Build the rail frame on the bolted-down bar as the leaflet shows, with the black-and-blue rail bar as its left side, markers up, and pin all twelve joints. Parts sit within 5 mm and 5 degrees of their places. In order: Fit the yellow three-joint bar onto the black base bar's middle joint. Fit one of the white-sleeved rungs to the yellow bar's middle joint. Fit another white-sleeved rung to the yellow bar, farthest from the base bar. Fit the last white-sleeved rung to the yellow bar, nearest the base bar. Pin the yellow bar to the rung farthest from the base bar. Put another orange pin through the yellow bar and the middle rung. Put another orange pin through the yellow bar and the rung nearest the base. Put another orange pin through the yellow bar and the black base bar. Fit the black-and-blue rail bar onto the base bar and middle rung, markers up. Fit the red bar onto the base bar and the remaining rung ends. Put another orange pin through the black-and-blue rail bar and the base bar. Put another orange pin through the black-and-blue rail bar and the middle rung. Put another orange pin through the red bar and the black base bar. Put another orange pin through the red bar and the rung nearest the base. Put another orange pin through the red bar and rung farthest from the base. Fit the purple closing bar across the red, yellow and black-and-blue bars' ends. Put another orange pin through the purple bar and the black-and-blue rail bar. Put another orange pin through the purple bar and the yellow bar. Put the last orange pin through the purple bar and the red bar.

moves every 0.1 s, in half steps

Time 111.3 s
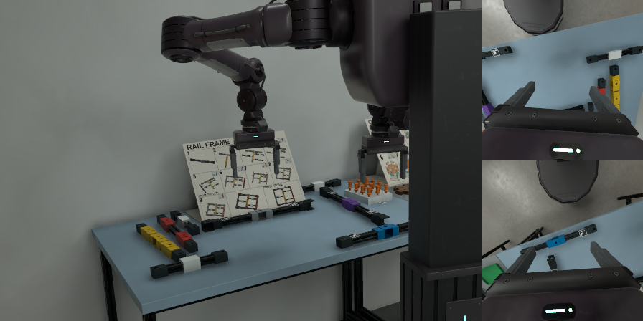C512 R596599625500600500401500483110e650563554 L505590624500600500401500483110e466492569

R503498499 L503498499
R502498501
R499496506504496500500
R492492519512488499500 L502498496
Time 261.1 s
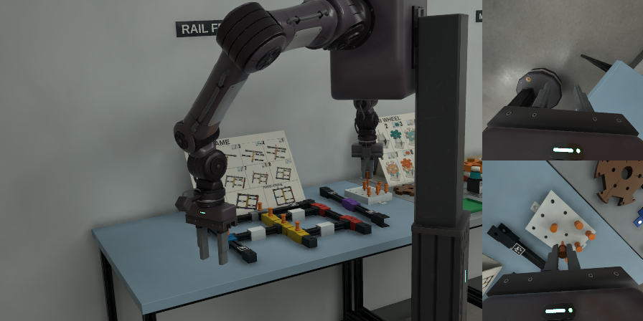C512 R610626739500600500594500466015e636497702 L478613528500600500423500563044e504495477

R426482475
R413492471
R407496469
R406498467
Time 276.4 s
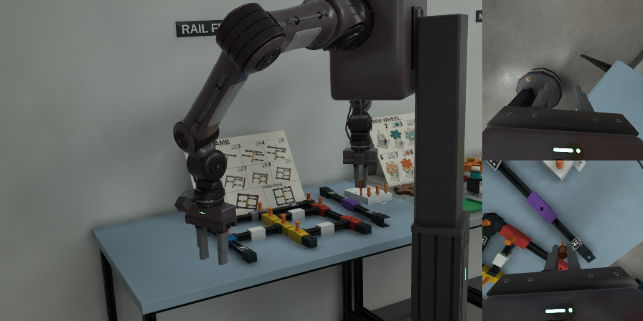C512 R593622688500600500594500466015e638492701 L478613528500600500423500563044e504495477

R453510411
R453516413
R459522420e473574495
R471526440
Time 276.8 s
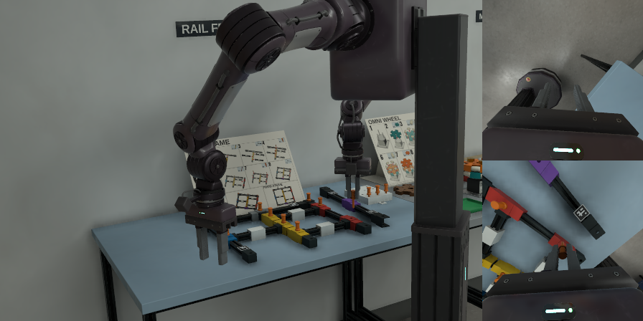C512 R583626670500600500594500466015e634507701 L478613528500600500423500563044e504495477

R484526466
R495518485
hold
hold
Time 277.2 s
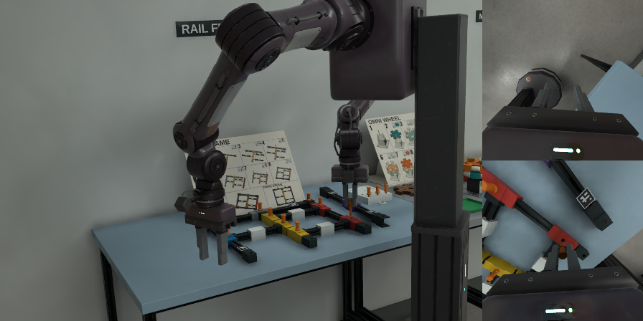C512 R580630665500600500594500466015e632513700 L478613528500600500423500563044e504495477

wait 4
R502500502
hold
hold
hold
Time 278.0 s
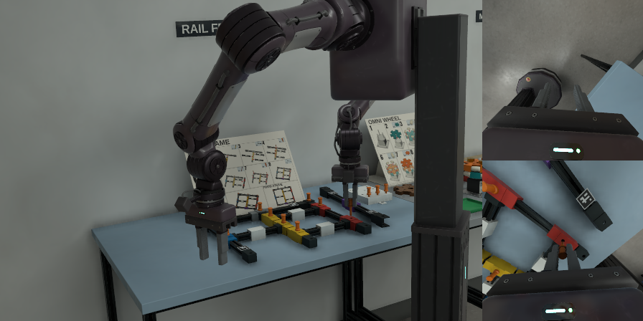C512 R580630665500600500594500466015e632513700 L478613528500600500423500563044e504495477

R502506498
R502512498
R502518498
R502524500
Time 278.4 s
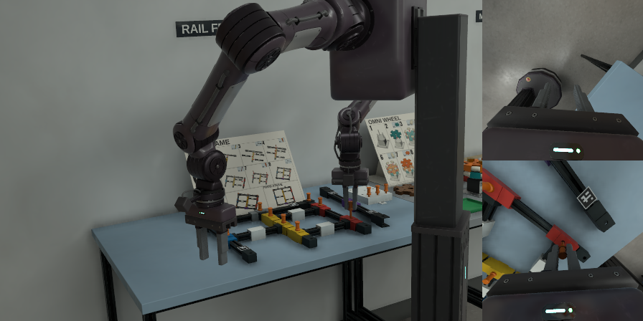C512 R580633665500600500594500466015e631515699 L478613528500600500423500563044e504495477

R502528500
R502528500
R502526500
R504520499
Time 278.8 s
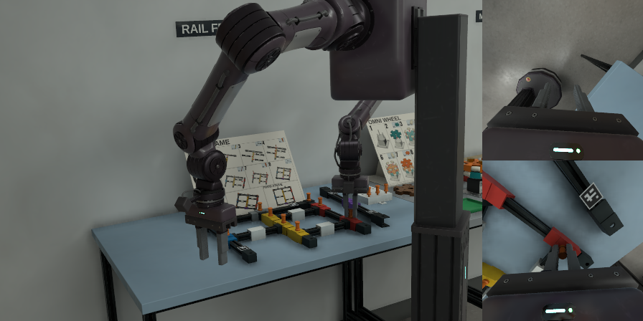C512 R580639665500600500594500466015e630519698 L478613528500600500423500563044e504495477

R504510499
hold
hold
R502502500500500500535
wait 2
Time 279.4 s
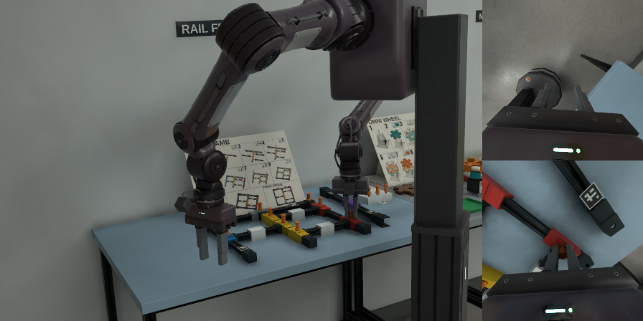C512 R580639665500600500594500466015e630519698 L478613528500600500423500563044e504495477

hold
hold
hold
hold
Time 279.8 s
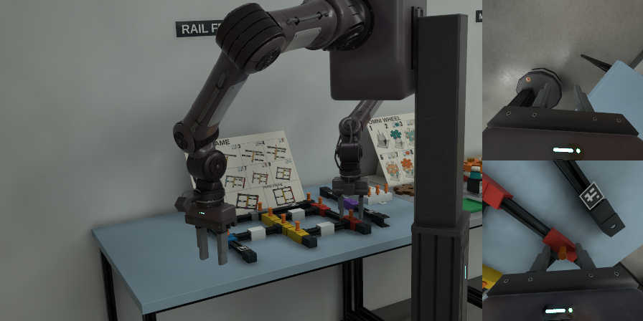C512 R581640665500600500594500466050e630520698 L478613528500600500423500563044e504495477

hold
R500490502500504500500
R501474508500512500500
R504468522500528500500
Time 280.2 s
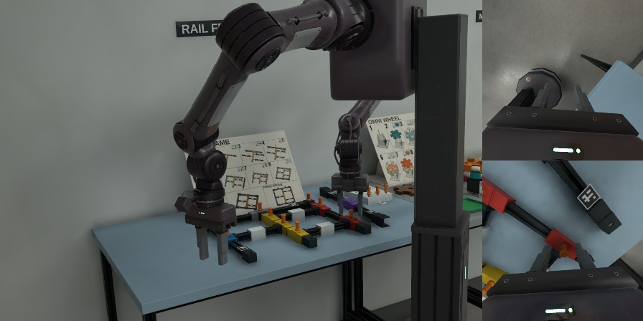C512 R580636666500600500592500460050e631518698 L478613528500600500423500563044e504495477

R509476539500548500500
R510486551500564500500
R510494555500572500500
R509498557500574500500
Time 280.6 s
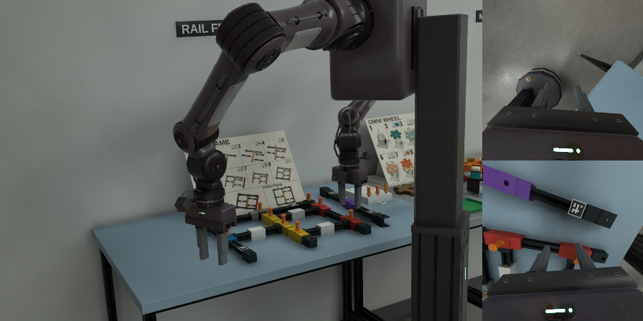C512 R582634677500600500561500421050e633512700 L478613528500600500423500563044e504495477

R509500559500574500500
R509502557500574500500
R511502557500574500500
R509502557500576500500
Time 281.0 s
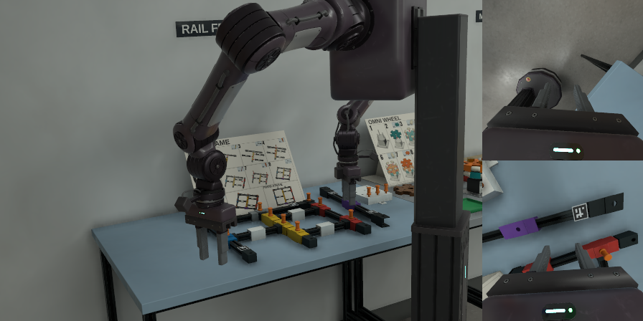C512 R584634691500600500509500400050e634509700 L478613528500600500423500563044e504495477

R509502557500576500500
R511502557502574500500
R509500559502574500500
R509500557500574500500
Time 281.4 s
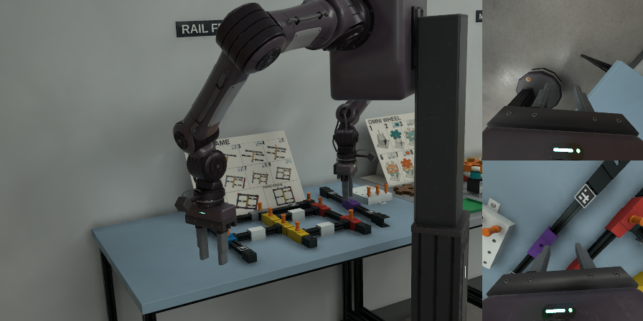C512 R585634704500600500453500412050e635508700 L478613528500600500423500563044e504495477

R509502557500576500500
R509502557500576500500
R510502555500574500500
R509502547500564500500
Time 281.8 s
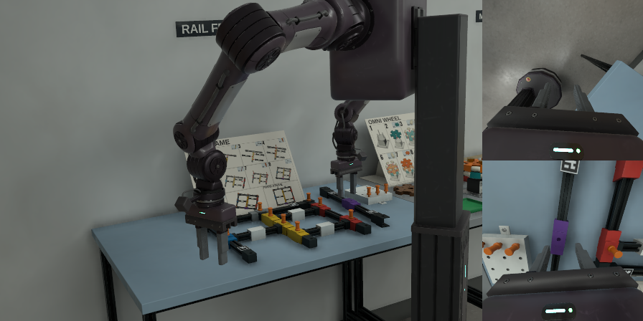C512 R587635716500600500413500451050e634509700 L478613528500600500423500563044e504495477

R507500535500548500500
R504498522502530502500
R501498508
R500498502500502500500
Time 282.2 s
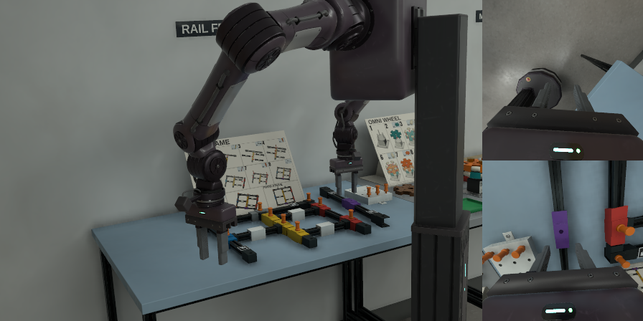C512 R588635720500600500405500468050e634510700 L478613528500600500423500563044e504495476

hold
hold
R502518498
R502534498e485526497
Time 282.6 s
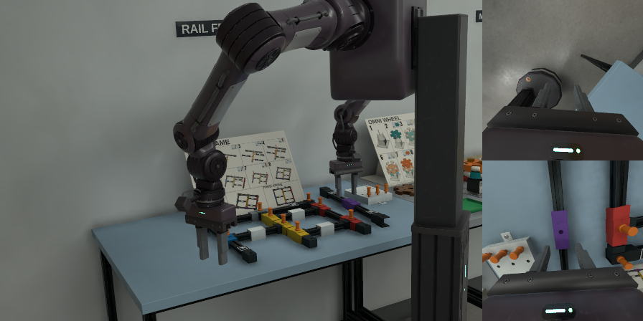C512 R588638720500600499405500468050e633512700 L478613528500600500423500563044e504495476

R502538498
R500534500
R504530497
R502522500
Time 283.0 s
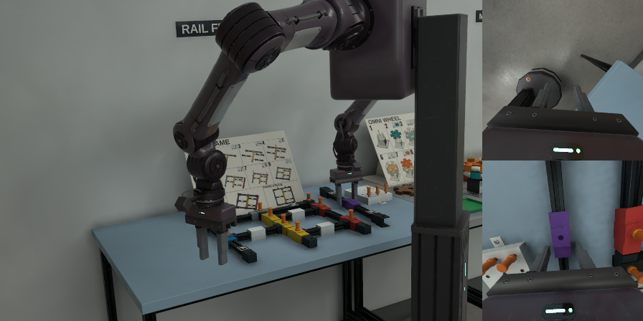C512 R588645720500600500405500468050e631518698 L478613528500600500423500563044e504495477

R502512498
hold
hold
hold
R500500500500500500460
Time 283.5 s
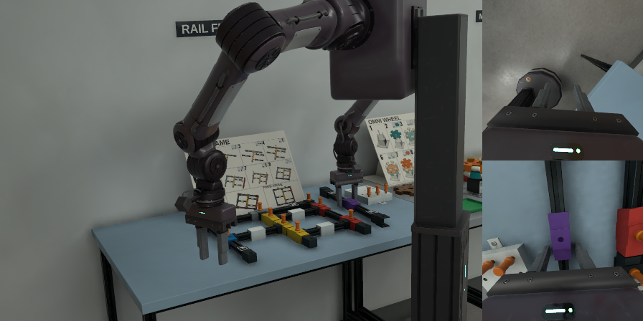C512 R588647720500600500405500468050e630519698 L478613528500600500423500563044e504495477

R502500500500500500460
R502498500500500500460
hold
R500498498
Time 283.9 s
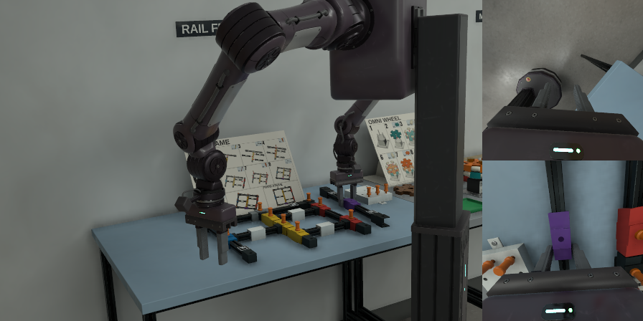C512 R588647720500600500405500468031e630519698 L478613528500600500423500563044e504495477

R500498498500500500462
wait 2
R502496500
R502476500
R502454498
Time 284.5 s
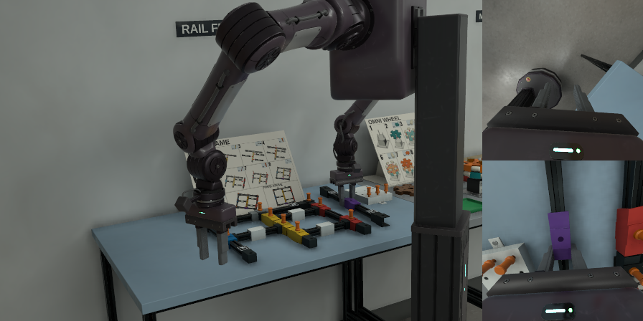C512 R588645720500600500405500468030e631518698 L478613528500600500423500563044e504495477

R499440494
R497436482500500500500
R484440460
R471450434
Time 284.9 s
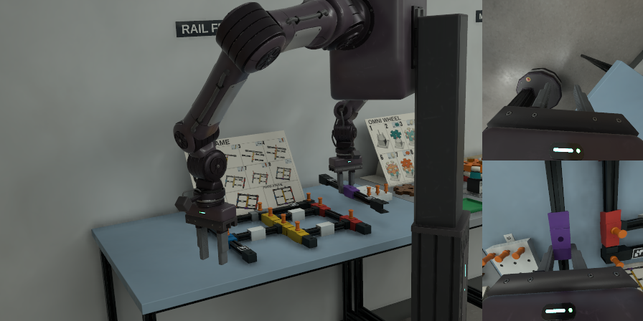C512 R586632716500600500405500469030e634507701 L478613528500600500423500563044e504495477

R463462413
R460470404
R457478402
R457484402500496500500
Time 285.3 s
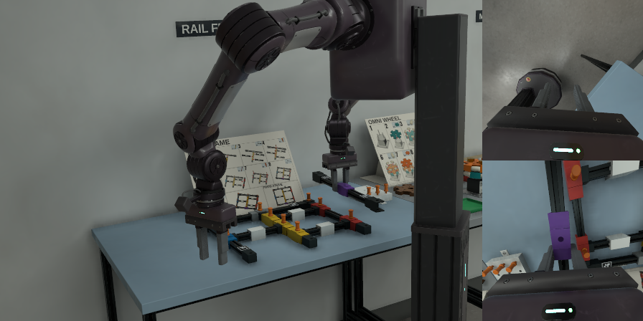C512 R577625696500600501405500469030e634507701 L478613528500600500423500563044e504495477

R457490400500486500500
R457496398498472500500
R457498400498452500500
R457498400498436498500e457564486
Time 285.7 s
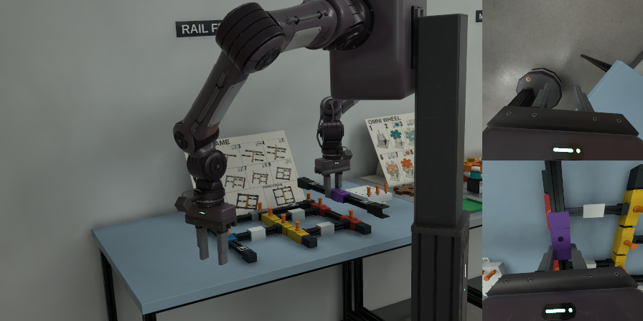C512 R567624674500600501415500448030e630519698 L478613528500600500423500563044e504495477

R457498400498432498500e446566484
R455498401498432500500e441568477
R457498400498430500500e436566471
R459498400500430500500e428564465
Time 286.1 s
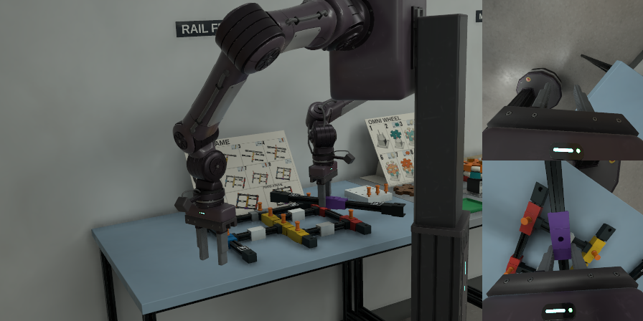C512 R557624652500600500454500411030e617533693 L478613528500600500423500563044e504495477

R459504402500432500500e421560460
R459508402500432500500
R457514402500432500500
R460522406500434500500
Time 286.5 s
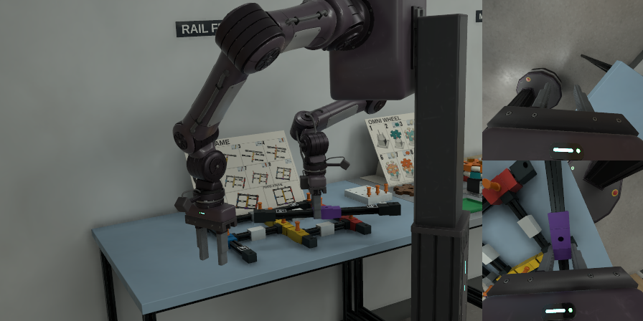C512 R547627630500600500507500400030e600546683 L477613528500600500423500563044e504495477

R463532413498440500500
R470542426498450500500
R483552454500468500500
R494558481500486500500
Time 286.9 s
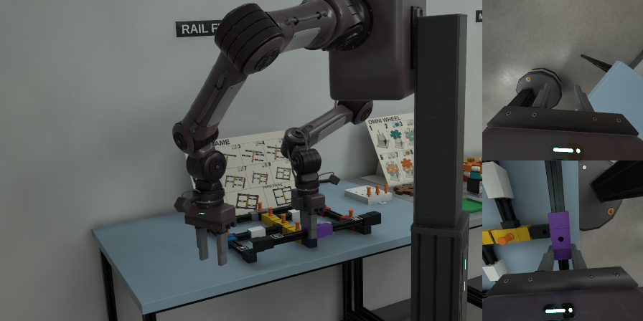C512 R540636614500600500544500410030e587551673 L477613527500600500423500563044e504495476

R501556496498496500500e484500493
R502548502
R503528504
hold
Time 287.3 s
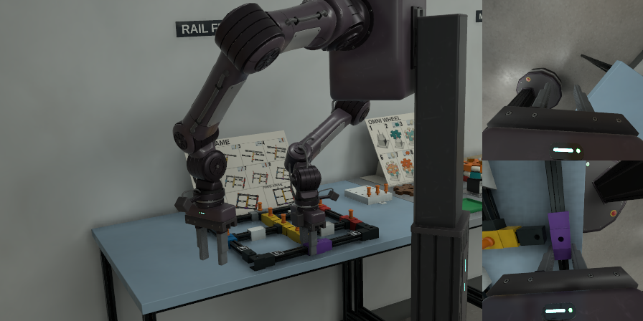C512 R540647614500600500546500411030e585551672 L478613528500600500423500563044e504495477

hold
R502500502500500500500
hold
R502500502500500500509
R503502504
R501506506
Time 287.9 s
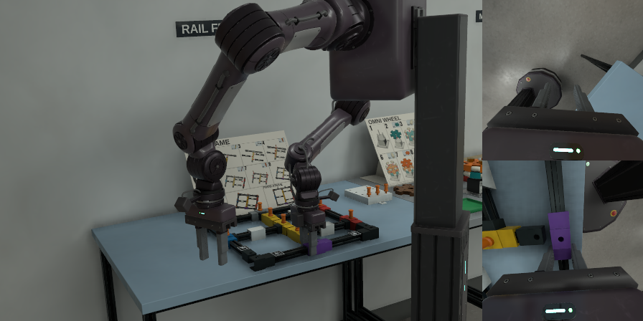C512 R540647614500600500546500411030e585551672 L478613528500600500423500563044e504495477

R498506513
R496506521500500500509
R500506520
R507506513
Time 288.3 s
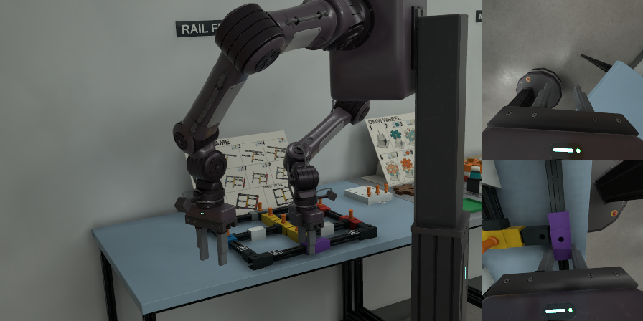C512 R539647616500600499546499411030e585550673 L478613528500600500423500563044e504495477

hold
hold
R509506506
R510506508
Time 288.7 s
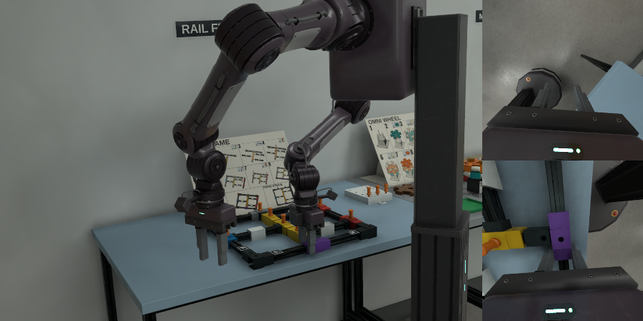C512 R539647617500600500546500411030e586550674 L477613528500600500423500563044e504495477

hold
hold
R507506505
hold
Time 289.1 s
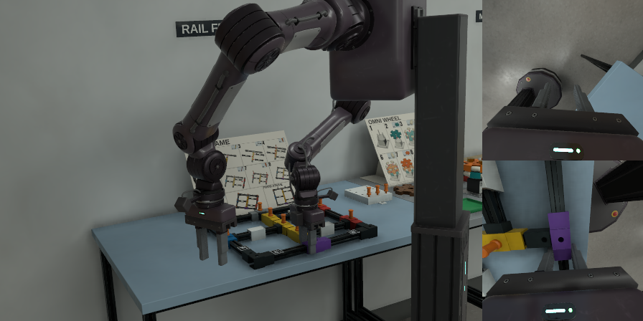C512 R540647617500600500546500411030e586550674 L477613528500600500423500563044e504495477

hold
hold
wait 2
R501502508
R497502515
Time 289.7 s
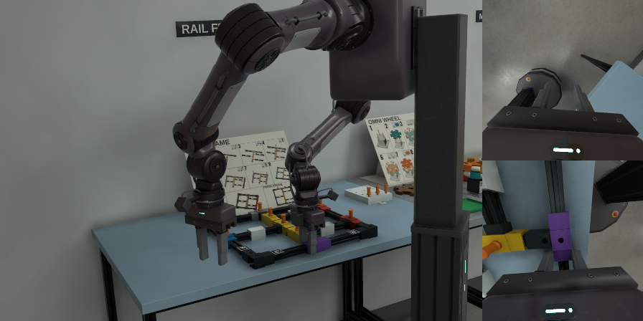C512 R540647618500600500546500411030e586550674 L477613528500600500423500563044e504495477

R494500521500502500500
R492500524500504500500
R492500522500504500500
R493500518500504500500
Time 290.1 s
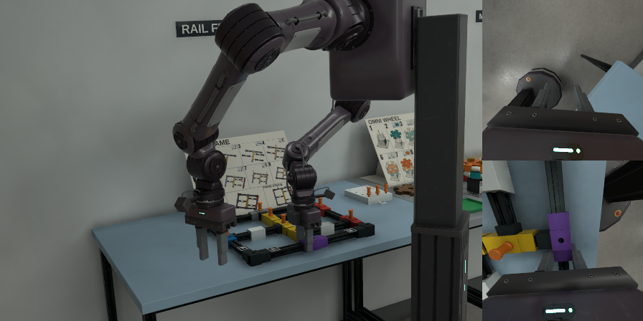C512 R538647622501600500544500410030e586549676 L477613528500600500423500563044e504495477

R496500511
R499500506
hold
hold
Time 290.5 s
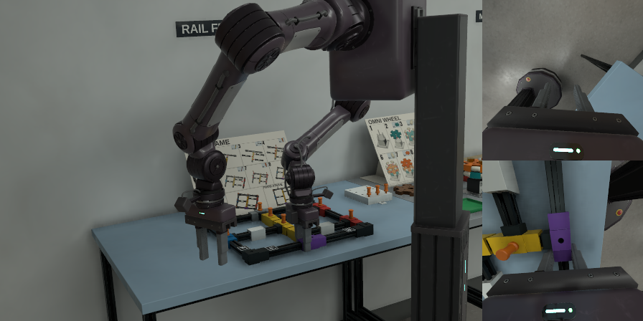C512 R537647624501600500543500410030e586549676 L477613528500600500423500563044e504495477

hold
R500498498
R498498498
hold
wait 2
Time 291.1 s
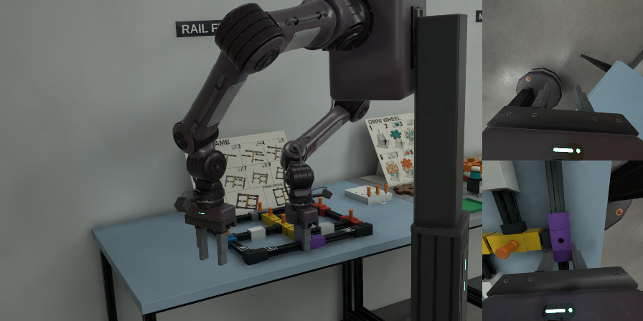C512 R536647623501600500543500410030e586549676 L477613528500600500423500563044e504495476

hold
hold
R502500500500500502514
hold
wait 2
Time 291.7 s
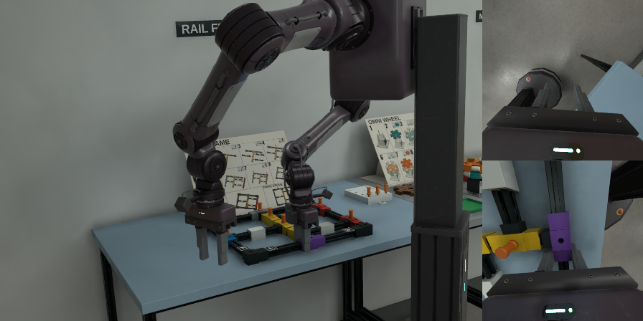C512 R536647623500600500543500410036e586549676 L478613528500600500423500563044e504495477

hold
hold
R502488502
R502470502
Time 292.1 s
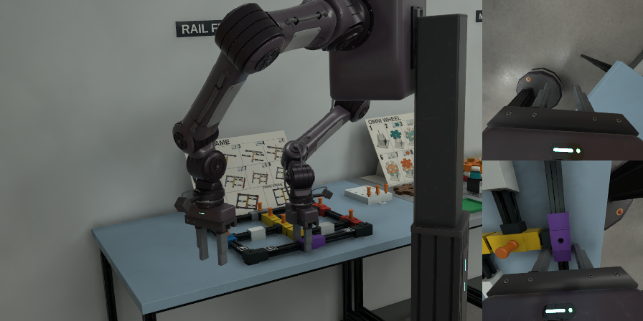C512 R536647623500600500543500410044e586549676 L477613528500600500423500563044e504495476

R503454504
R507446507
R516448521500496500500
R532460543500490500500e524472540
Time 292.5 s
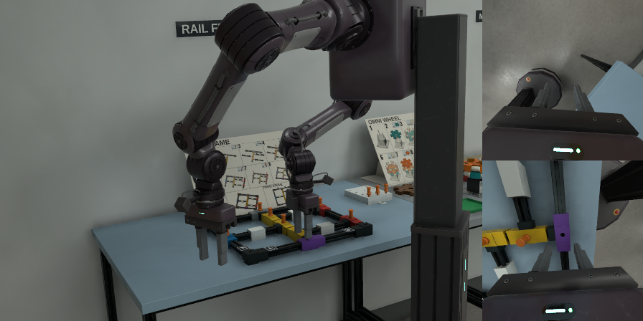C512 R538636625500600500544500410044e589547680 L477613528500600500423500563044e504495476

R547472565500486498500
R557482577500484498500
R560490582500482500500
R562492584500482500500
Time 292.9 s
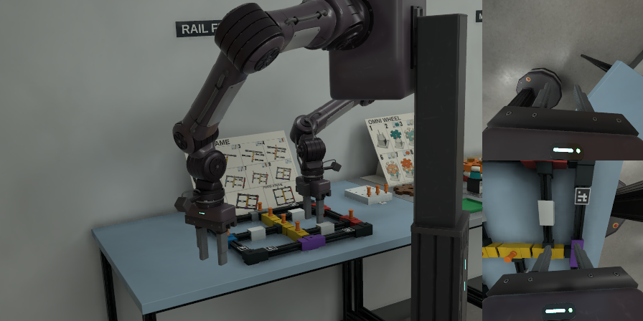C512 R549631641500600500555500416044e601537692 L478613528500600500423500563044e504495477

R560490582500482500500
R560490582500482500500
R561492584500482500500
R560492582498482500500
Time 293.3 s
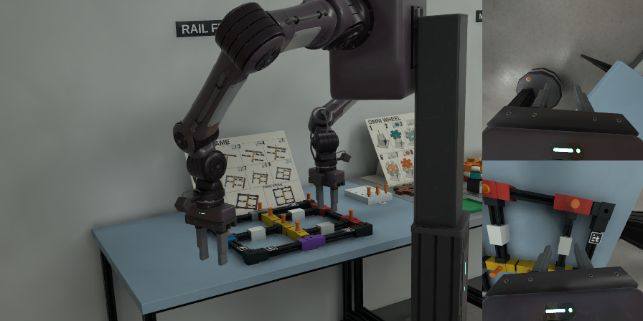C512 R562629660500600500566500425044e616523700 L478613528500600500423500563044e504495477

R560494582500482500500
R561496584500482500500
R561498584500482500500
R560498582500482500500
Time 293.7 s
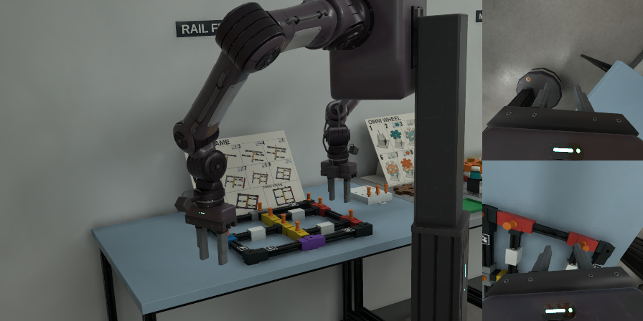C512 R575628679500600500576500435044e627509703 L478613528500600500423500563044e504495477

R560500582500482500500
R561500584500482502500
R560500582500484502500
R560500582500484500500
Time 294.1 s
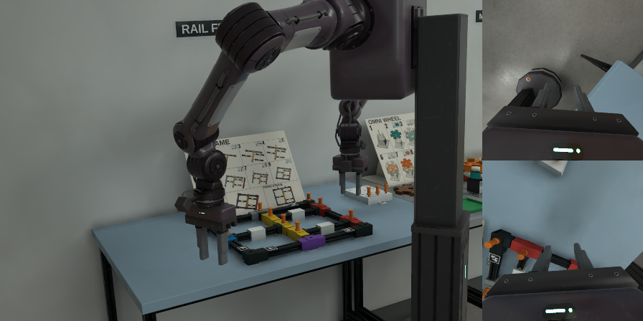C512 R588628697500600500584500445044e634499702 L478613528500600500423500563044e504495477

R560500582500482500500
R560500582500482500500
R560500582500482500500
R560500580500482500500
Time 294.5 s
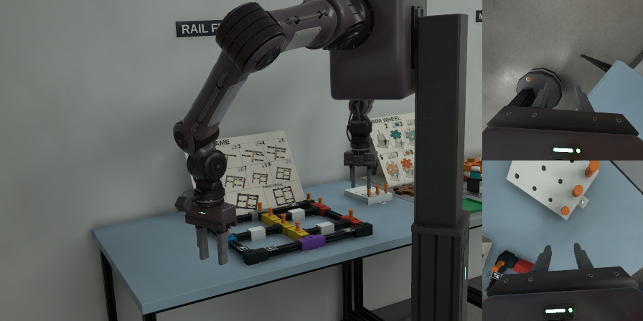C512 R601629716500600500591500458044e637494702 L478613528500600500423500563044e504495477

R552500570500484500500
R540500551502490500500
R524500530502494500500
R510498510
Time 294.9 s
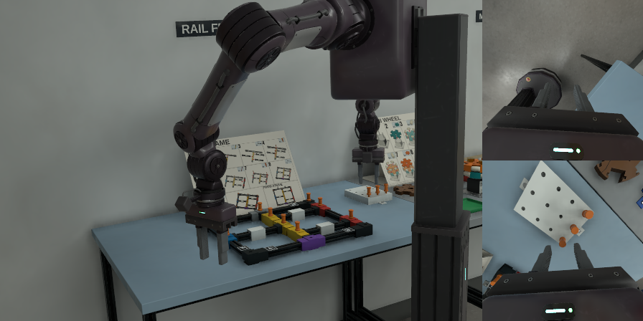C512 R610629728500600500594500466044e637494702 L478613528500600500423500563044e504495477

hold
hold
hold
R502500500
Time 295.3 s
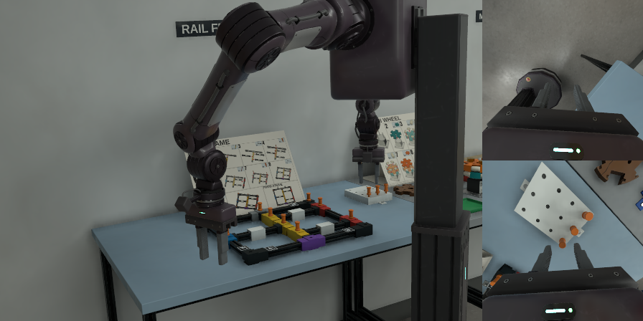C512 R610629728500600500594500466044e637494702 L478613528500600500423500563044e504495477

R502502500500500500497
R500512498
R500524498
R500530498500500502500
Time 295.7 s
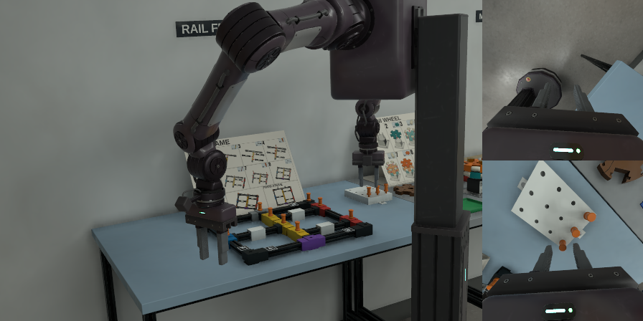C512 R610633728500600500594500466041e636497702 L478613528500600500423500563044e504495477

R502528498500500502497
R502528498
R502526498500500500497
R502516498
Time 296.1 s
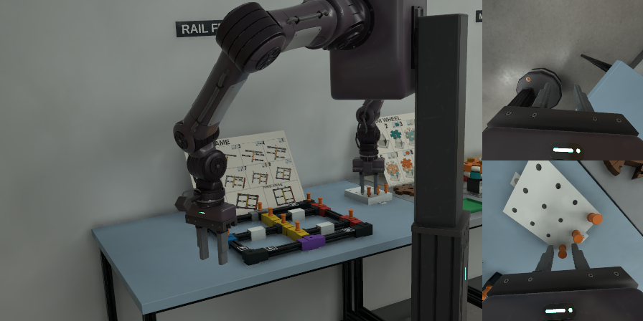C512 R610639728500600500594500466035e634502702 L478613528500600500423500563044e504495477

R502504498500500500497
hold
R502498500502500500497
hold
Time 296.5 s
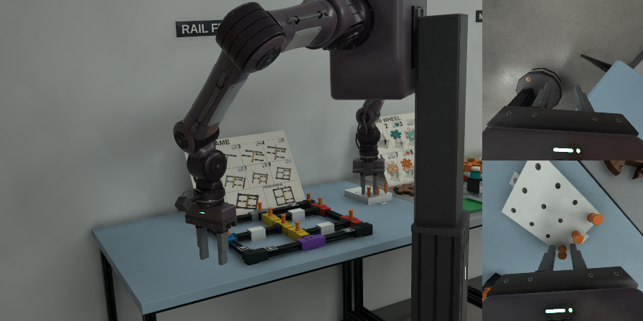C512 R610639728500600500594500466029e634503702 L478613528500600500423500563044e504495477

R500498498500500500497
hold
R500498498500500500474
hold
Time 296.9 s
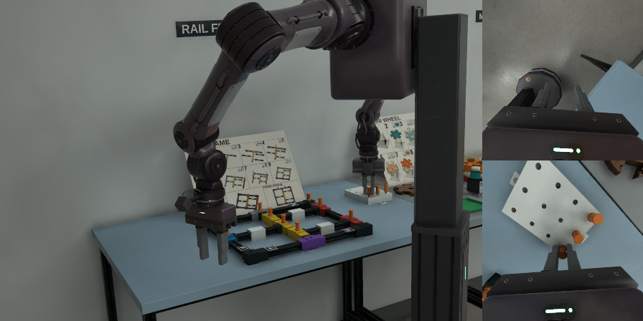C512 R610639728500600500594500466015e634503702 L478613528500600500423500563044e504495477

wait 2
R502496500
R502478500
R502458498
R499446494
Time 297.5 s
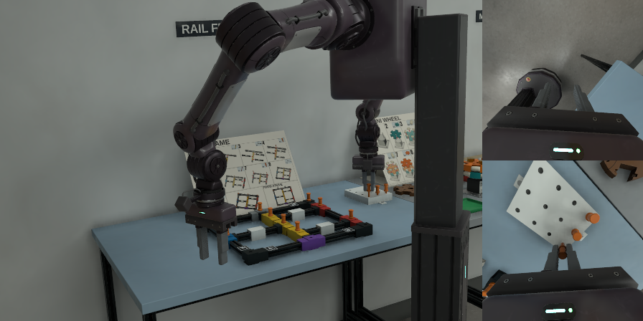C512 R610635728500600500594500466015e635499702 L478613528500600500423500563044e504495477

R489446486
R471456467
R451468446
R438480430
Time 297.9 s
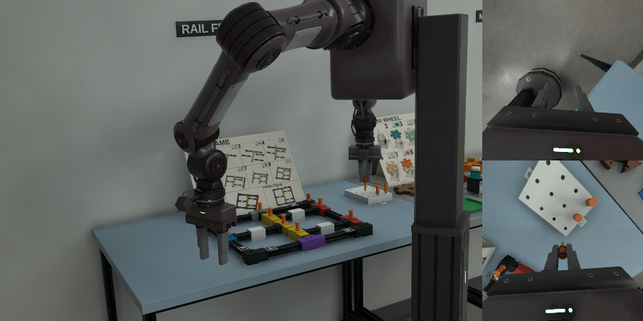C512 R604625721500600500594500466015e638491701 L478613528500600500423500563044e504495477

R431488423
R430492419
R430492419
R430492421
